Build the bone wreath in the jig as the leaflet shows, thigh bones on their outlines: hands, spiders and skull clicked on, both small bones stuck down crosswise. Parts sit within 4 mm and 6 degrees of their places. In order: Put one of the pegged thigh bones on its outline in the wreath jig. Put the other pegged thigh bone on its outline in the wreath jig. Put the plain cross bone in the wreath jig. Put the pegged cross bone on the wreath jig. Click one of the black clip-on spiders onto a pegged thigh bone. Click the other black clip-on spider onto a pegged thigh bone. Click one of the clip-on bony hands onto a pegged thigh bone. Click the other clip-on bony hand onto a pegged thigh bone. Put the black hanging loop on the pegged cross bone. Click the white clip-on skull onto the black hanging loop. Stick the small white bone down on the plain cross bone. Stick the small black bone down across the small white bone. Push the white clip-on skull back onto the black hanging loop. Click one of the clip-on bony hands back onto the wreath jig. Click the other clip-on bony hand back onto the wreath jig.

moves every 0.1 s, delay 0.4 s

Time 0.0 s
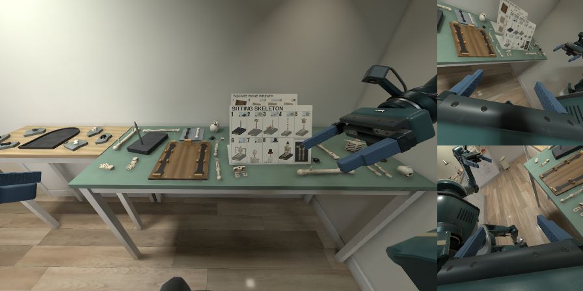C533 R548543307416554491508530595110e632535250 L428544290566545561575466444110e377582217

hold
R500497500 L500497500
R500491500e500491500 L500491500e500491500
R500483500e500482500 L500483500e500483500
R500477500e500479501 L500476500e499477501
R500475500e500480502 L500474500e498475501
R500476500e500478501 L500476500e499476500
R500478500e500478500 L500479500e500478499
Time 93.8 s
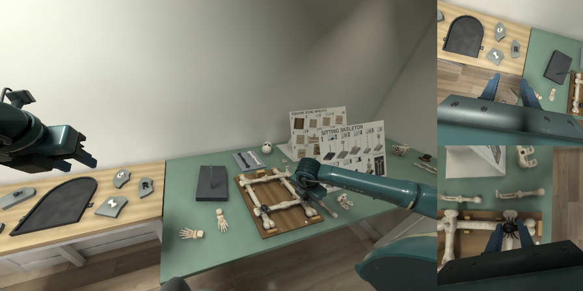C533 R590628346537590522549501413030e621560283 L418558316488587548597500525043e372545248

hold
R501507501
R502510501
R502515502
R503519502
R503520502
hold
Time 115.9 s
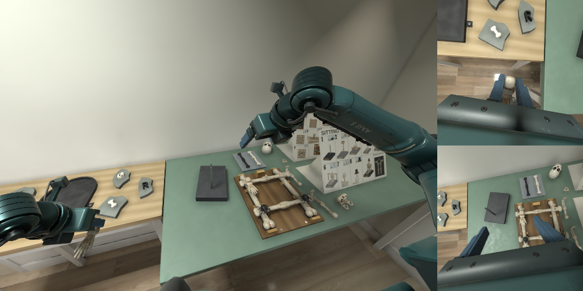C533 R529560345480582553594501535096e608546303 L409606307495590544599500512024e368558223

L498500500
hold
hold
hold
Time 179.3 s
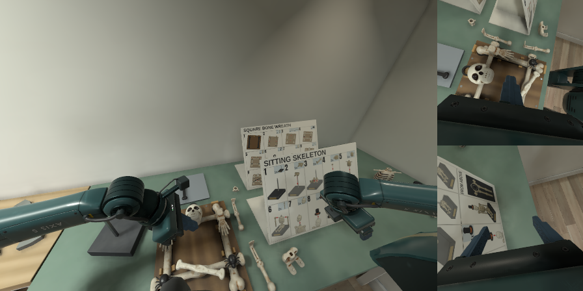C533 R599610312555583513524499403092e630542267 L484603306552583519535500406000e385559266

L489496528500481501507
L489499528499481501509
L490502527499482501500
L490505526499482501503
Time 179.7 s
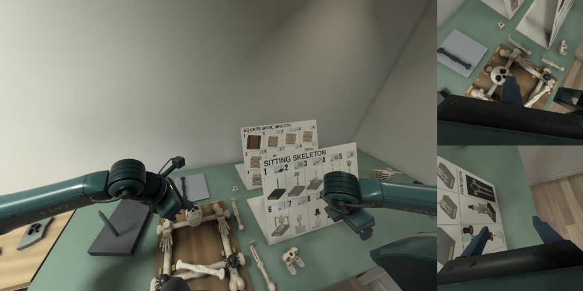C533 R599610312555583513524499403092e630542267 L479598318543585531559499420000e388557269

L489508526499481502500
L489510526499481501504
L489512526499482501500
L489515525499482501505
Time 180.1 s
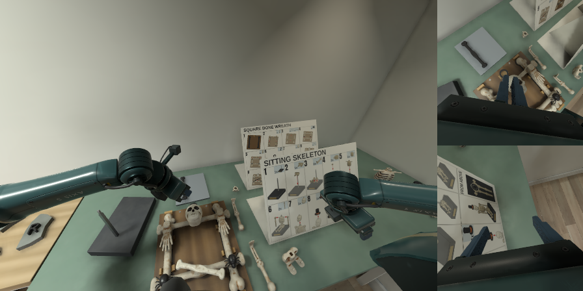C533 R599610312555583513524499403092e630542267 L475597330532586540579499439008e391555273

L489517525499481501500
L490518524498481501505
L490519524499482500500
L489519524499482500505
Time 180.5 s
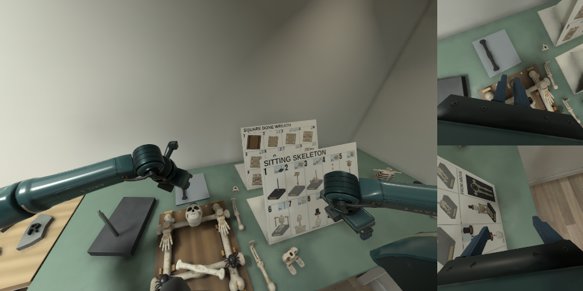C533 R599610312555583513524499403092e630542267 L470602341519587545593499463015e396556277

L489518524499481501500
L490517523499482501504
L491516521499484500500
L492513517499487500500
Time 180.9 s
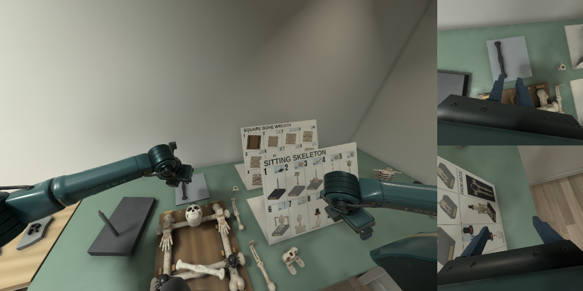C533 R599610312555583513524499403092e630542267 L466609352505589546600499491025e403560281

L495508511500491500500
L498505506500495501500
L499502503
L499501502500499500500
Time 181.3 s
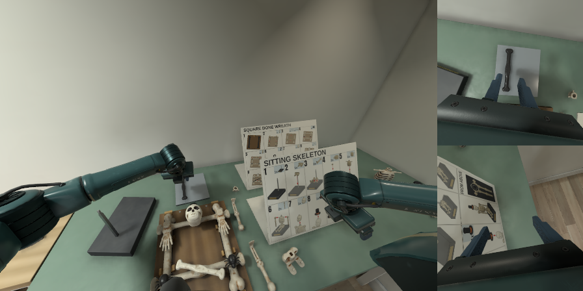C533 R599610312555583513524499403092e630542267 L461617362493590543598500517034e412563285

hold
hold
hold
L500513505
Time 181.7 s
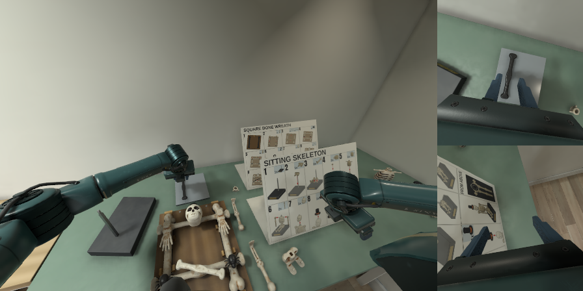C533 R599610312555583513524499403092e630542267 L460620366488590542596501526034e416564287

L499526509501500500500
L498531508
L498528505
L499523502
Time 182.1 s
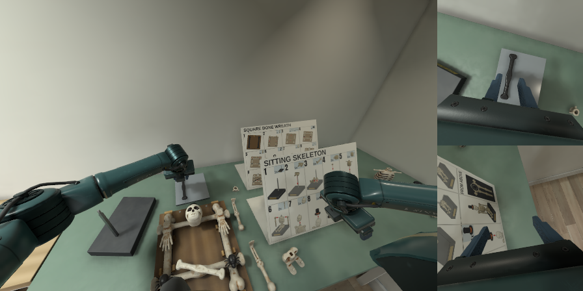C533 R599610312555583513524499403092e630542267 L460620366488590542596500527034e416564287

L500518500
L500509500
L500503500
hold
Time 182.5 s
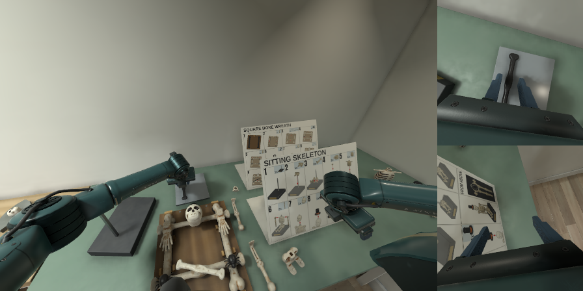C533 R599610312555583513524499403092e630542267 L459633369488590542596500527034e421569287

L500500500500500500466
hold
hold
hold
hold
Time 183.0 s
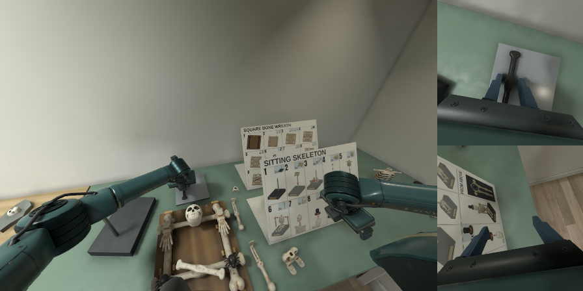C533 R599610312555583513524499403092e630542267 L459636369488590543596500527034e422571287

hold
hold
hold
L500486500
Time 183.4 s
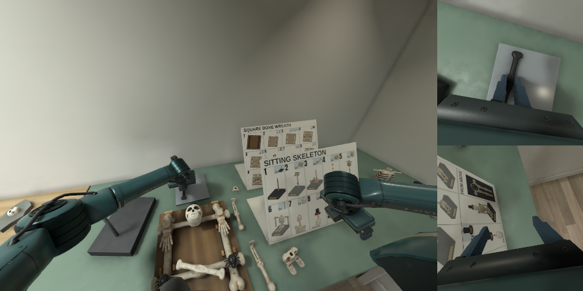C533 R599610312555583513524499403092e630542267 L459637369488590543596500527016e422571287

L501472498500501500500
L504466489500504500500
L508469478500509500500e475484496
L512478467499513500500
L516489460499516500500
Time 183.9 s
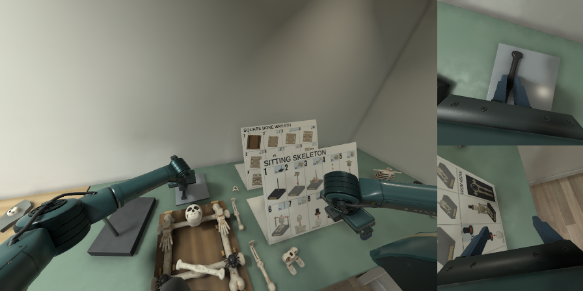C533 R599610312555583513524499403092e630542267 L459634369488590543596500527015e421570287

L517495456499517500500
L518496455499518500500
L518495455499518500500
L518495455499518500500
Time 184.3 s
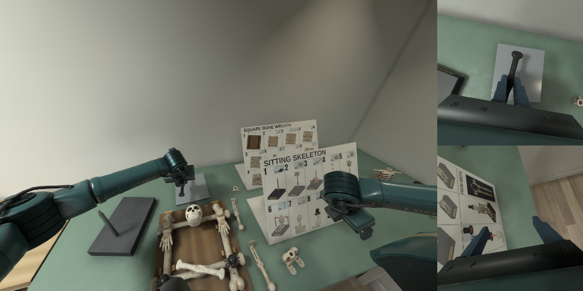C533 R599610312555583513524499403092e630542267 L462621361493589544599500515015e412564285

L517496454499518500500
L517496454499518500500
L518496453499518500500e490497493
L523499444496520499500e493498495
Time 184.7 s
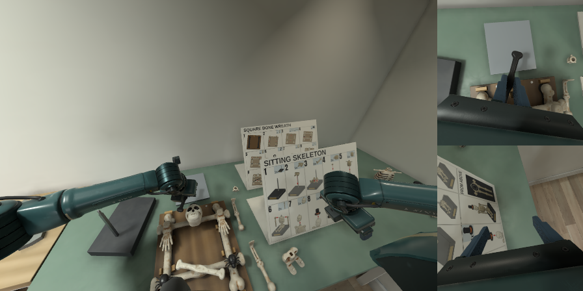C533 R599610312555583513524499403092e630542267 L470619341505589544599500489015e402564280

L526505431492522500500e495501496
L502498499501500499500 B500500500
hold
hold
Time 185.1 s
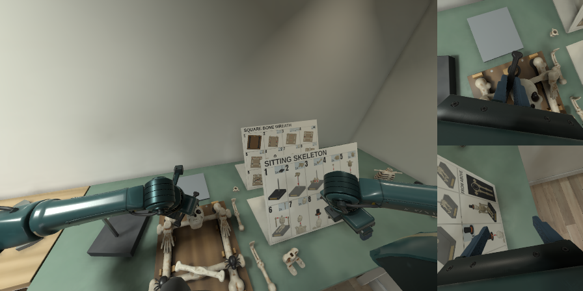C533 R599611312555583513524499403092e630542266 L475614327514587548594503467015e397563275

hold
R500499500
hold
L501501499
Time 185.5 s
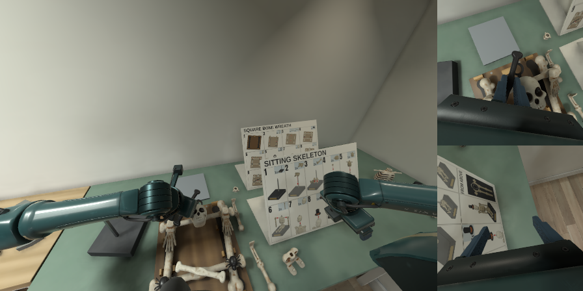C533 R599611312555583513524499403092e630543267 L475611327515584552594505465015e395562275

L501501500
L501501500
L499499501
L496497503
L493495504
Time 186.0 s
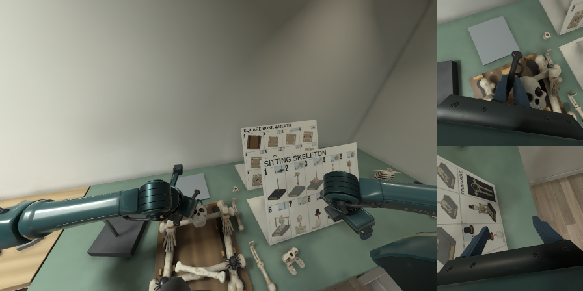C533 R599610312555583513524499403092e630542267 L475611326515584551594505465015e396562275

L492493504
L486488506
L479483507
L471481497499502500500
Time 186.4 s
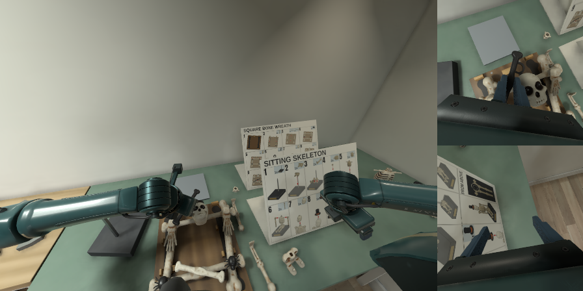C533 R599610312555583513524499403092e630543267 L474610327515585551593505465015e395561275

L465482483498504500500
L462485473497506500500
L462486469496506499500e468484456
L462486468496506499500
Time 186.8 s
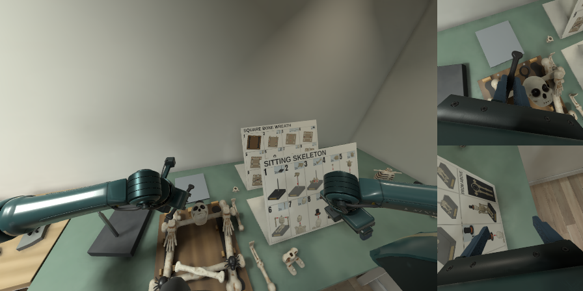C533 R599610312555583513524499403092e630542267 L468605329515585551593505465015e391558272

L462486468497506499500
L466488471497505500500
L470490475497505500500
L479493482
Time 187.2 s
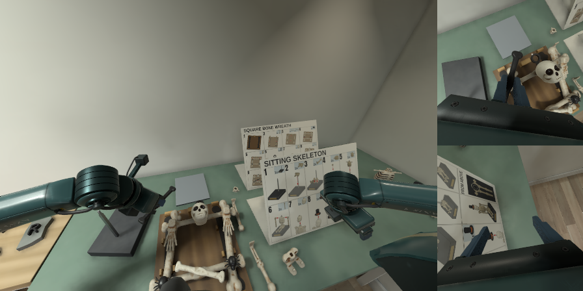C533 R599610312555583513524499403092e630543267 L453598319519587546590503457015e377552256

L487495489498502499500
L493498494
L496499498
hold
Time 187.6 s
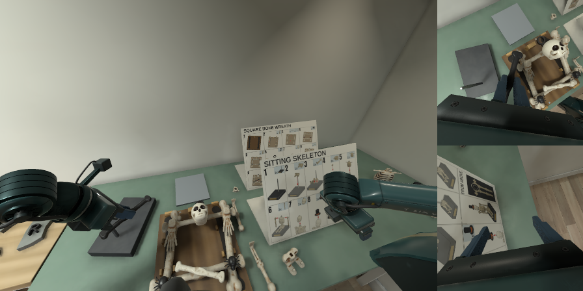C533 R599611312555583513524499403092e630543267 L438593307523588541587501450015e368547235

hold
hold
R487491504500495500500
R474481509500490501500
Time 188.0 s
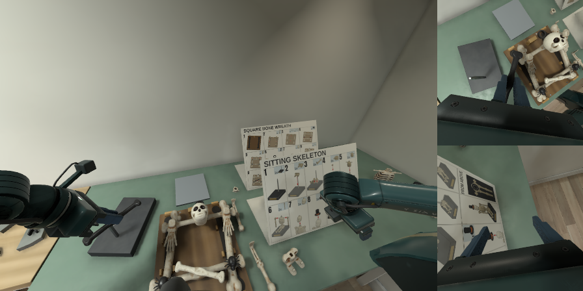C533 R599611312555583513524499403092e630543267 L434592303525589539586499448015e367546229

R463473513499486501500
R458470514499484501500
R456468515499483501500
R456469515499483501500
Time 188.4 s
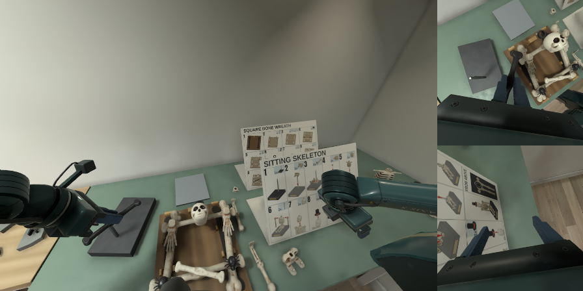C533 R595608313554583516529500404092e629543268 L434592303524589539586499449015e367546229

R460472514500485501500e481494536
R465475512500487500500e481484531 Le499500500
R467475511500487500500e480480528 Le500501500
R462473512499485501500e478480528 L500500500
